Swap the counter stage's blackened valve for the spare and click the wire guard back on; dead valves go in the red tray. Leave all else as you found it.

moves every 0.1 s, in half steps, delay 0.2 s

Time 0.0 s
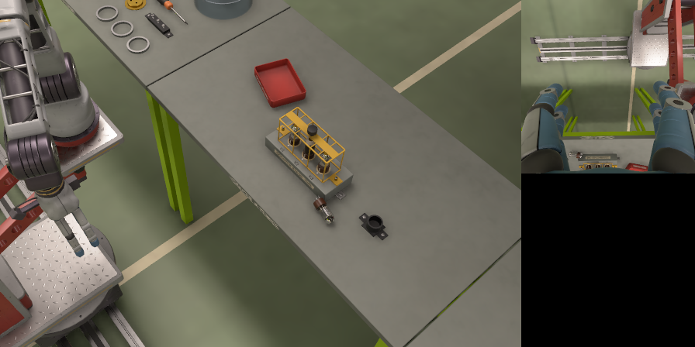C556 R408779400500600501435499576126t518426647i518574647m482574647r482426647e381686485

hold
B500496500
B500487500
B500474500
B500461500
B500450500
B500441500
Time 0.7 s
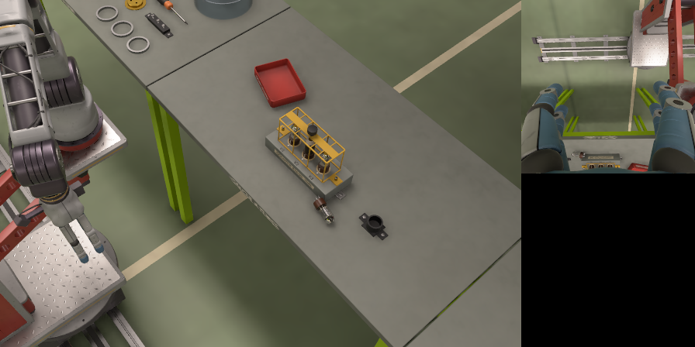C556 R412779394500600501435499576126t518426647i518574647m482574647r482426647e385686481

B500436499
B499434499
B499435500
B500438500
B501445500
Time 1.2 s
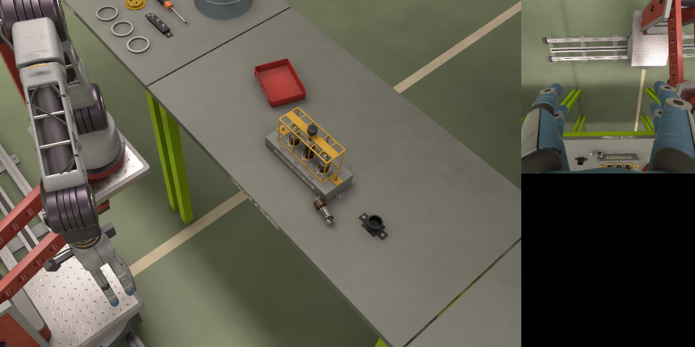C556 R431779373500600501435499576126t518426647i518574647m482574647r482426647e404686458

B500454500
B499465500
B500477500
hold
hold
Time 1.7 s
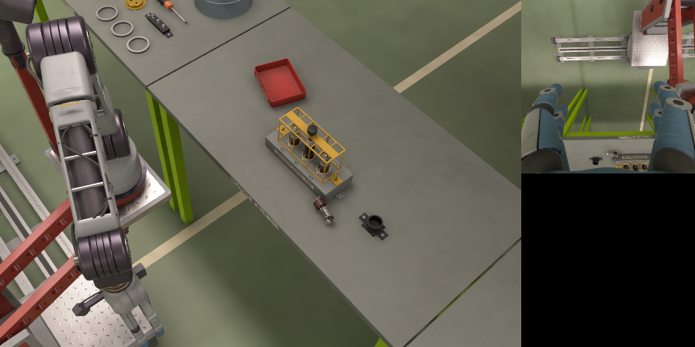C556 R449779351500600501435499576126t518426647i518574647m482574647r482426647e421686437

hold
hold
hold
hold
R515502514500480500500t500503500i500497500m500497500r500503500
R532502530500456500500t500507500i500493500m500493500r500507500
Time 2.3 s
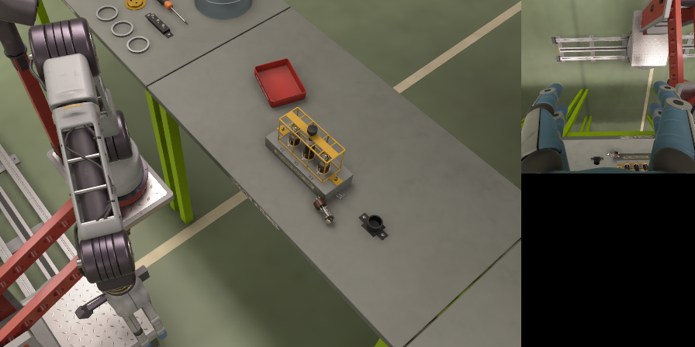C556 R450779351500600501435499576126t518426647i518574647m482574647r482426647e423686436

R552504547500430500500t500510500i500490500m500490500r500510500
R564506558500412500500t500511500i500490500m500490500r500510500
R570506566500404500500t500509500i500490500m500490500r500510500
R569504569500402500500t500506500i500490500m500490500r500510500
R569506569502400499500t500505500i500489500m500489500r500511500
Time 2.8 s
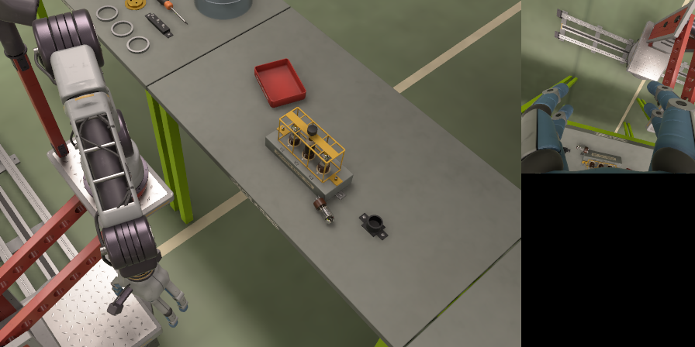C556 R459780359499600501408499539111t518437647i518563647m482563647r482437647e424685441

R569506569501400498500t500505500i500489500m500489500r500511500
R567508570501402498500t500507500i500489500m500489500r500511500
R568506571502402499500t500507500i500489500m500489500r500511500
R567506570500400500500t500508500i500489500m500489500r500511500
R565506570499400498500t500508500i500495500m500495500r500505500
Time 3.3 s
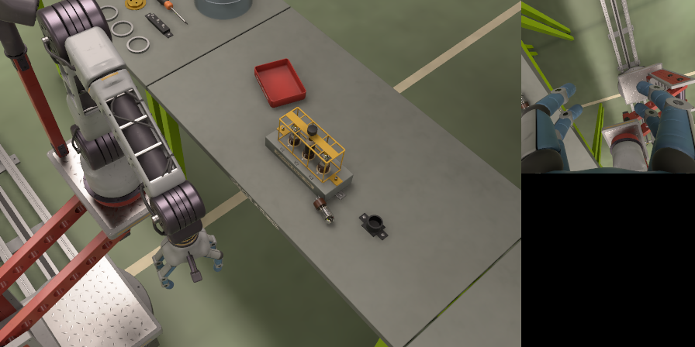C556 R477782377499600500412500453085t518447647i518548647m482548647r482452647e426683448

R564506573501400498500t500509500i500495500m500495500r500505500
R562506573502400499500t500509500i500496500m500496500r500504500
R562506573502402499500t500504500
R562506573502402499500t500504500
R560506574502400499500t500504499i500495499m500495499r500505499
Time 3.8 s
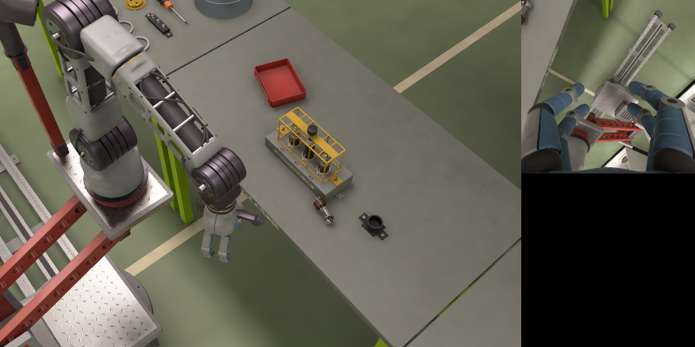C556 R494783396499600500483500401062t518460647i518537647m482537647r482463647e428683453

R559506576499400498500t500511498i500485497m500485497r500515497
R559506576499402498500t500502500i500501500m500501500r500499500
R557506577502402499500i500504501m500504501r500496501
R557506577502400499500i500508501m500508501r500492501
R553506580502400499500t500498500
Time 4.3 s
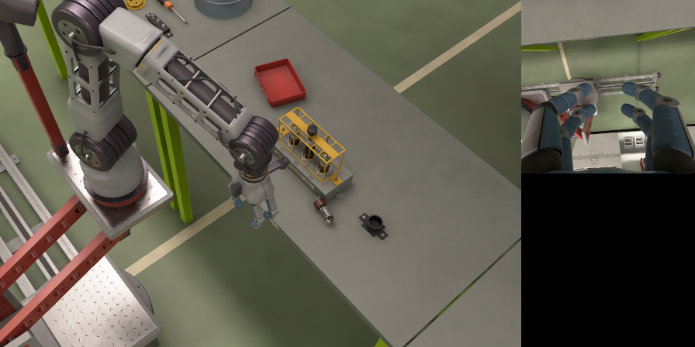C556 R509785416500600499566500425042t518469646i518527645m482527645r482473645e432684455

R553506580500400500500
R552506581499400498500
R550506581502400499500
R550504581502402499500
R548506584500402500500
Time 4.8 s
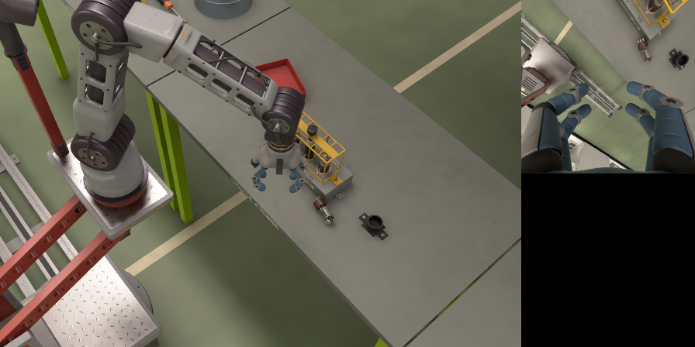C556 R523786437500600499600501506054t518465647i518535647m482535647r482465647e440685458

R547506586499400498500
R544508585502400499500
R544506585502400499500
R543506587500400500500
R540506590500400500500
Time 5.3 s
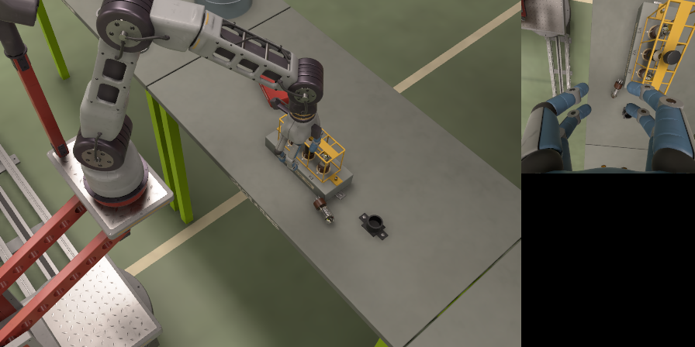C556 R536788458500600500558500582054t518465647i518535647m482535647r482465647e449687463

R538510591500402500500
R537514589501402498500
R536530585501406498500
R534548577500414500500
R521560550500444500500
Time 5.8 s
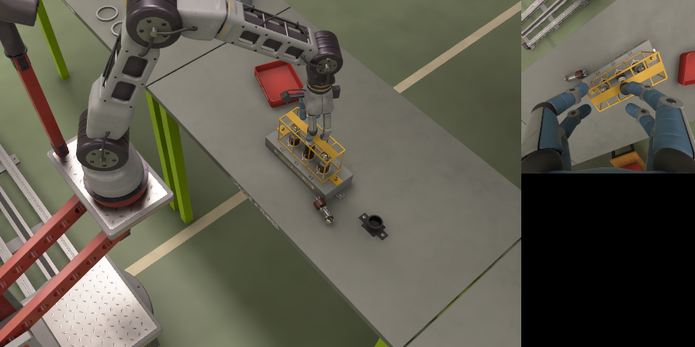C556 R546790482500600500472500596054t518465647i518535647m482535647r482465647e459692470

R508558520500476500500
R499536502
hold
hold
hold
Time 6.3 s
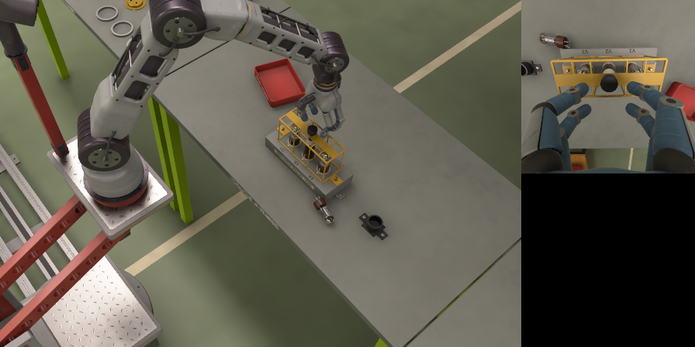C556 R551803493499600499435500576054t518465647i518535647m482535647r482465647e468697476

R498516499t500502500i500498500m500498500r500502500
R496532499501500498500t500505500i500495500m500495500r500505500
R498526501t500508500i500491500m500491500r500509500
R500508500t500510500i500489500m500489500r500511500
Rt500511500i500488500m500488500r500512500
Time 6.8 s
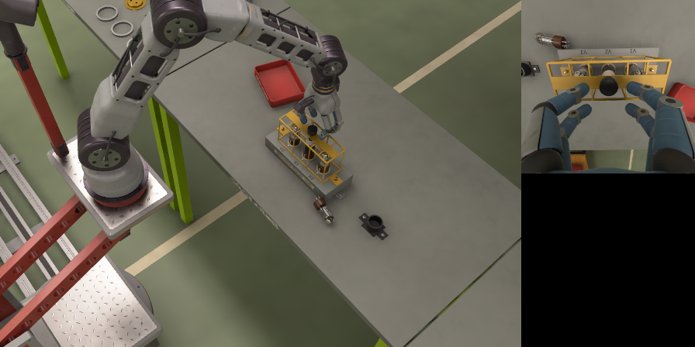C556 R550806493500600500435500576051t518467647i518534647m482534647r482466647e469697476

Rt500511500i500488500m500488500r500512500
Rt500503499i500495499m500495499r500505499
Rt500513495i500480492m500481492r500519492
Rt500525487i500463479m500466480r500534480
R500500500t500533480i500453468m500459471r500541471
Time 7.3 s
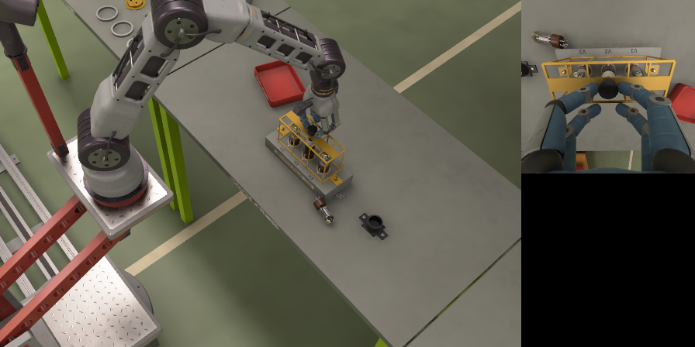C556 R550807493501600500435500576025t518480647i518521647m482519647r482481647e469697476

Rt500532481i500454469m500471479r500529479
Rt500533481i500453468m500469479r500531479
Rt500531484i500455472m500472483r500528483
Rt500525489i500462480m500479489r500521489
Rt500519493i500470487m500486494r500514494
R499498502t500515494i500475490m500491496r500509496
R499498502
hold
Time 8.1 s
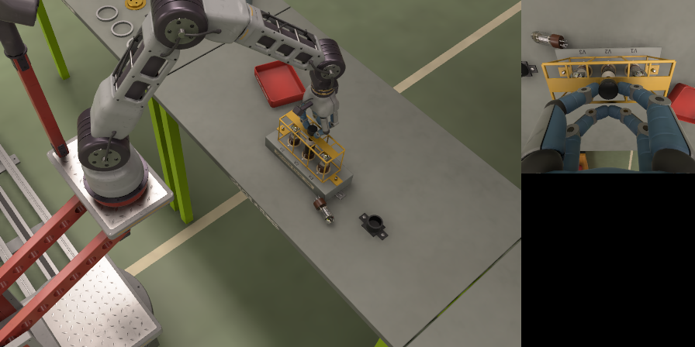C556 R550807493501600500435500576021t519482646i518519646m482505642r482495642e469697476

Rt500521491i500471486m500486492r500514492
hold
R500496500t500526488i500464481m500479487r500521487
R500492500t500529485i500460477m500475484r500525484
R500486500t500532482i500456472m500472480r500528480
R500484500t500534480i500453468m500469477r500531477
R500486500t500529485i500459475m500475483r500525483
R500484500t500523490i500466483m500482490r500518490
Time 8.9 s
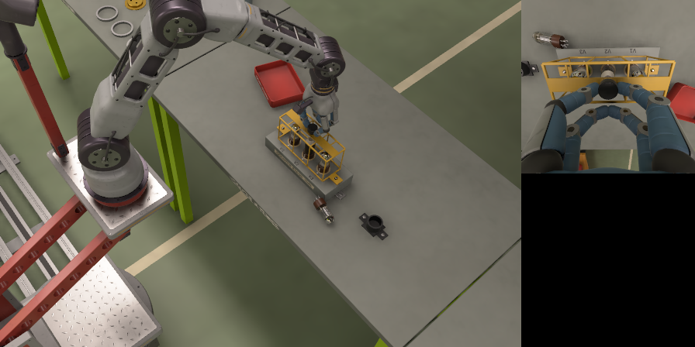C556 R550805493501600500435500576020t519482646i518519646m482505641r482495641e468697476

R500472500t500519492i500471486m500487493r500513493
R500456500t500523490i500466483m500482490r500518490
R500434500t500527487i500462479m500478486r500522486
R498414501t500530484i500458474m500474482r500526482
R480416498t500533481i500455470m500470478r500530478
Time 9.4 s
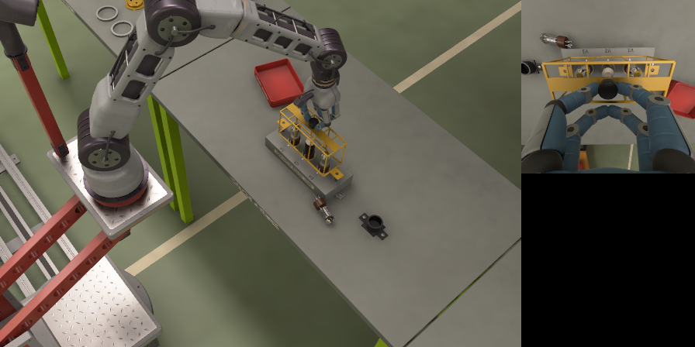C556 R550798493501600500435500576021t519482646i518519646m482505642r482495642e466695475

R447438491t499534480i500453468m500469477r500531477
R416480486
R399524483
R397560483
R401574482
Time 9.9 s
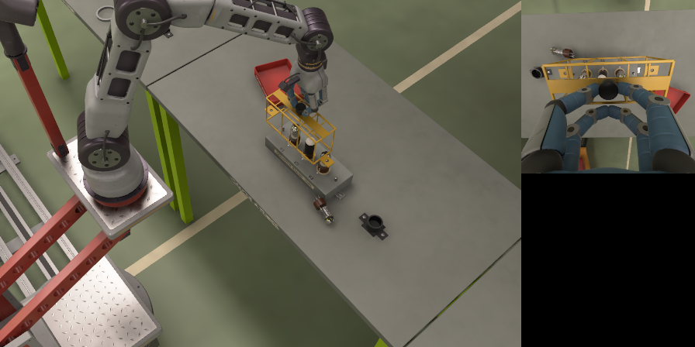C556 R538784491501600500435501576020t518483646i518519646m482505641r482495641e452689472

R412582485
R425588487
R445590492
R465584494
R482570497
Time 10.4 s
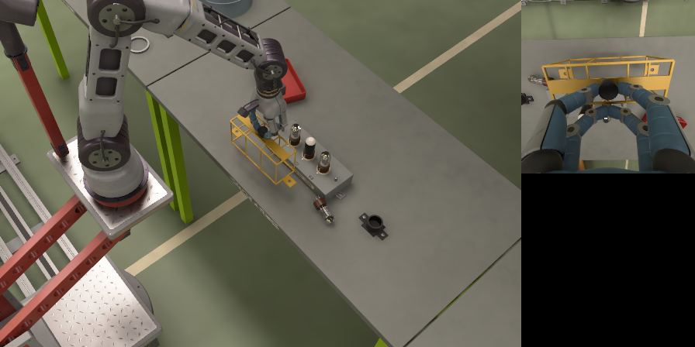C556 R515805487501600500435500576020t518483646i518519646m482505641r482495641e440685470

R493546498
R498524499
R500508500
hold
hold
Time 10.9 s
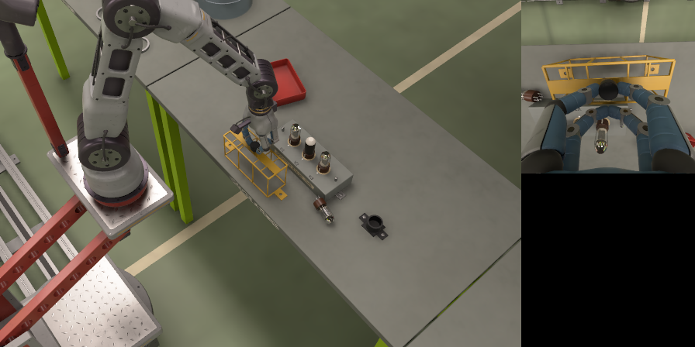C556 R511818486501600500435500576020t518483645i518519646m482505641r482495641e447687472

Rt501518492i500473488m500483490r500517490
R500500500t500499500i500499500m500499500r500501500
Ri500500501m500501500r500499500
R502496499i500501500
R504478499502504501500t500500499
R510458499505510503500i500500499m500500499r500500499
R534454494513534515500t500495500i500503499m500504500r500496500
R558468491521560527500t500491501i500508500m500515503r500485503
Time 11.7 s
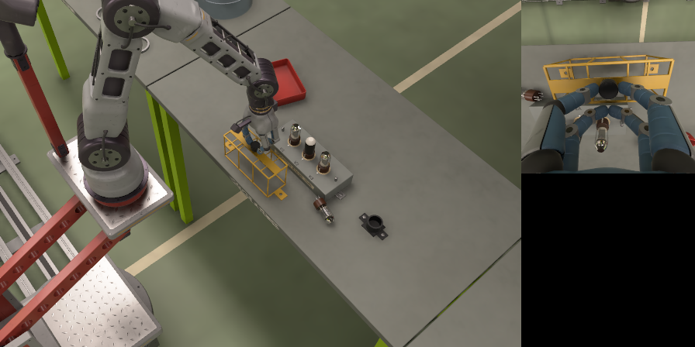C556 R512817486500600501436499577025t518480646i518522647m482507642r482493642e446687471

R574482488524574537500t501488501i500510500m500520504r500480504
R576488489523576541500t501492501i500507500m500518504r500482504
R578494489520576546500t501497500m500512502r500488502
R576498489516574552500m500506501r500494501
R576504489511570557500
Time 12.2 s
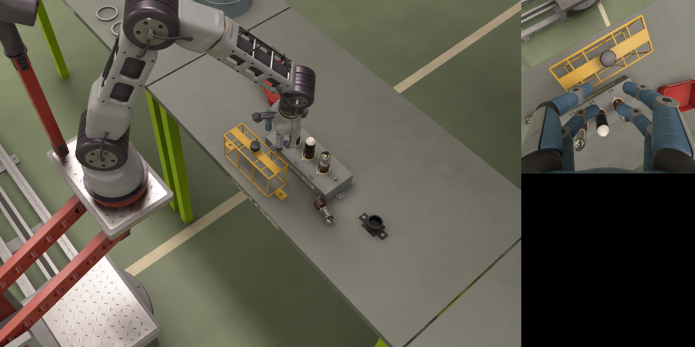C556 R525809485482596521483476596044t518469646i518530646m482524645r482476645e460692467

R575510492508568560500
R573522493505564563500
R568536496501560565500
R549562504500546554500
R526576511499530538500
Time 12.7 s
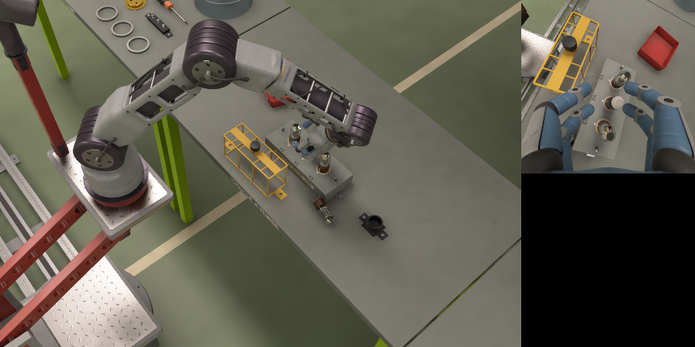C556 R544809483458578548555479581045t519470646i518531646m482530646r482470646e489712459

R505572515499516519500
R494554514500506506500
R492530509
hold
R498500501
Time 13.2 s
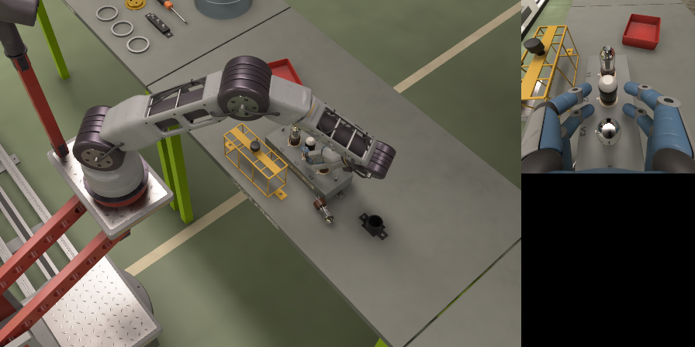C556 R550824486450564558576500565045t519470646i518531646m482530646r482470646e503730456

hold
Ri500499500m500499500r500501500
R499500502t500504500i500495500m500496500r500504500
R497500505t500508500i500492500m500492500r500508500
Rt500510500i500490500m500489500r500510500
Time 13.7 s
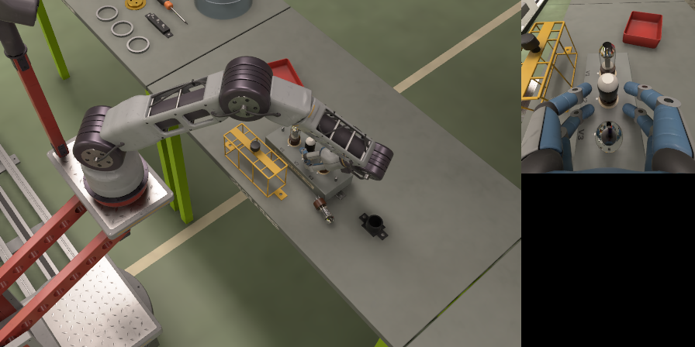C556 R550826486450564558576500565045t519470646i518531646m482530646r482470646e504731457

Rt500511500i500489500m500489500r500511500
Rt500502500i500498500m500499500r500501500
Rt500509497i500486495m500488495r500513495
Rt500522489i500468483m500471484r500529484
Rt500534481i500454470m500457471r500543471
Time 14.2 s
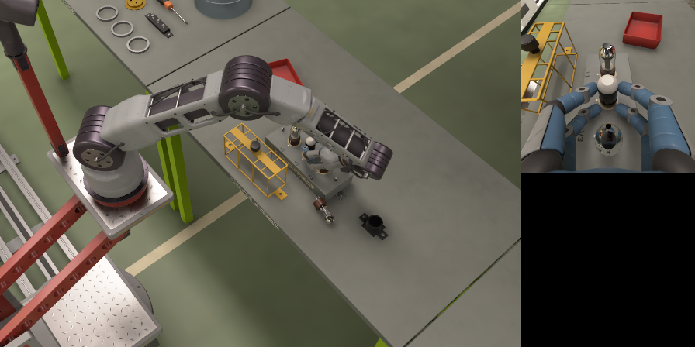C556 R549826487450564558576500565027t519479647i518522647m482519646r482481646e503730457

R500500500m500468478r500532478
Rt499535481i500453470m500470481r500530481
Rr500529481
R502494499
R502490499
R502486499m500470479r500530479
R502484499
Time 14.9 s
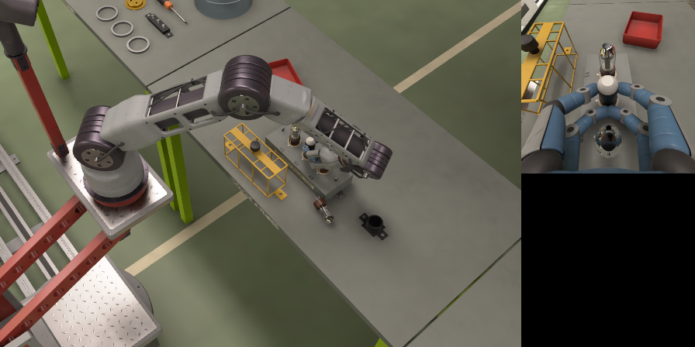C556 R549826487450564558576500565023t518481645i518520645m482505641r482495640e503730457

R500472500
R499452502
R496424507497504505500
R494404516491512511500
R487406539475528526500
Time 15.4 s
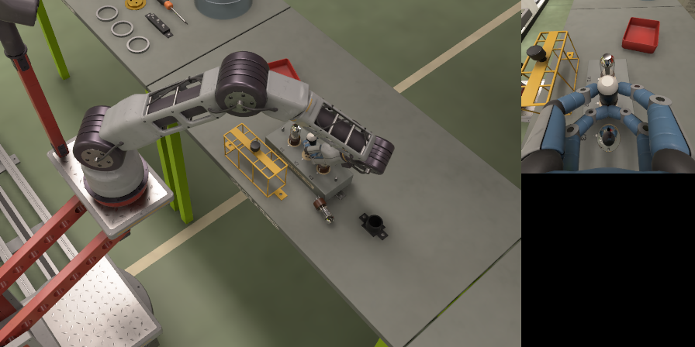C556 R549819487450564558576500565023t518481645i518520645m482505641r482495640e501727457

R478428565460544541500
R472464581452554550500
R472496586449560551500
R472522588447564554500
R470534588447564552500
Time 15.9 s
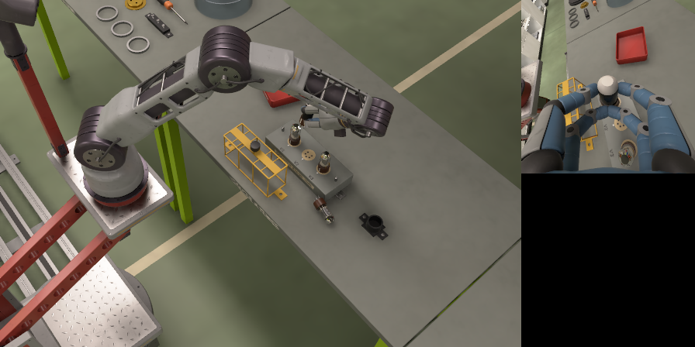C556 R546800497450566556586530542023t518481645i518520645m482505641r482495640e492715464

R470542586447566552500
R470542586444566550500
R472542586444566548500
R472542588446566548500t501534481i499453469
R472542588445568546500i499453469
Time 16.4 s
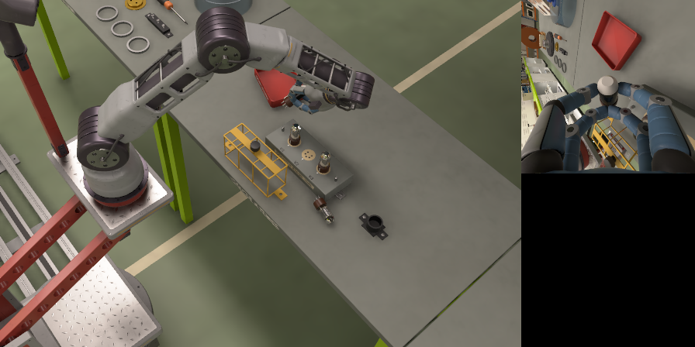C556 R537809522449569551560571463023t518481645i518520645m482505641r482495640e490715477

R470542588445568546500i499453469
R470542588445568546500i499453469
R472542588444568544500i499453469
R472542586446568542500i499453469
R472540581449566538500i499453469
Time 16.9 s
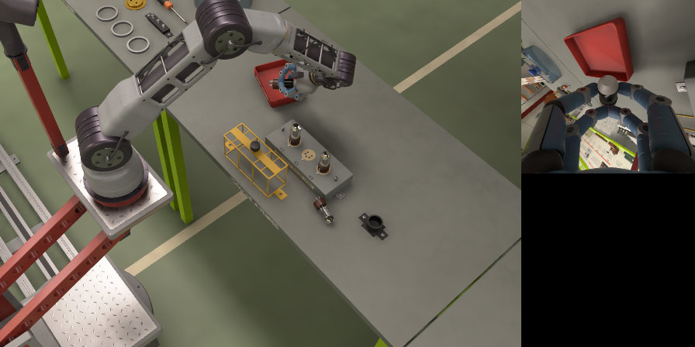C556 R529820545447572545493550413023t519481645i518520645m482505641r482495640e490718491

R478532565459554531500i499453469
R485522546469538522500i499453469
R492510523483520512500i498453469
Ri498453469
Ri498453469
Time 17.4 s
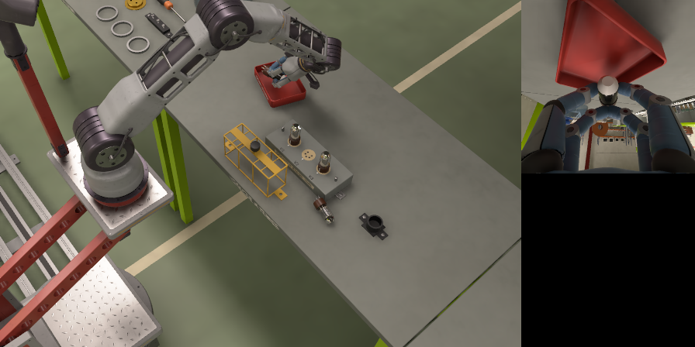C556 R523829563447574541441503419023t519481645i518520645m482505641r482495640e490724503

R500500500502500499500i498453469
Ri498453469
Ri498453469
Ri498453469
Ri498453469
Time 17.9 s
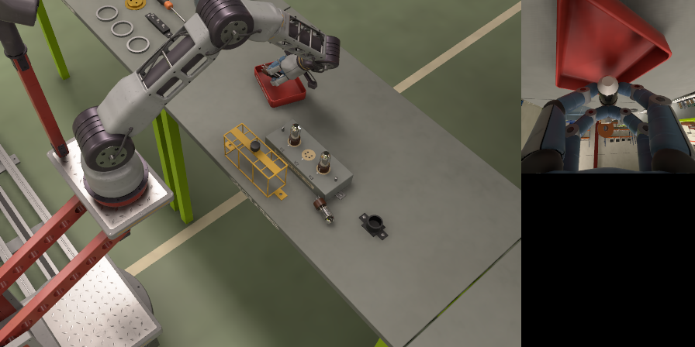C556 R523830564447574541438500421023t519481645i518520645m482505641r482495640e490724504

R499500498i498453469
R499502498i498453469
Ri498453469
Ri498453469
Ri498453469
Ri498453469
R501514502i498453469
R501540504i498453469
R501552504i498453469
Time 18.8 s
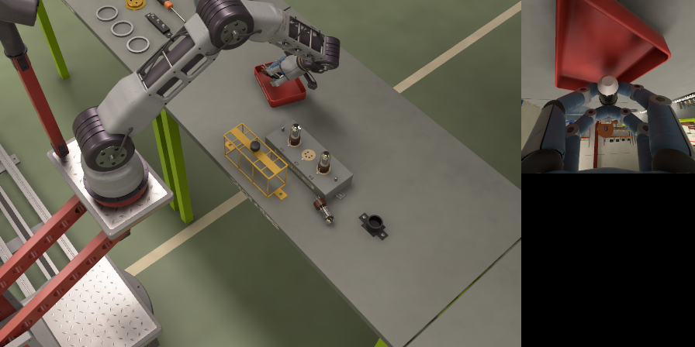C556 R523830564447574541438500421023t519481645i518520645m482505641r482495640e490724504

R501544502i498453469
R500528500i498453469
Ri498453469
Ri498453470
Ri498453469
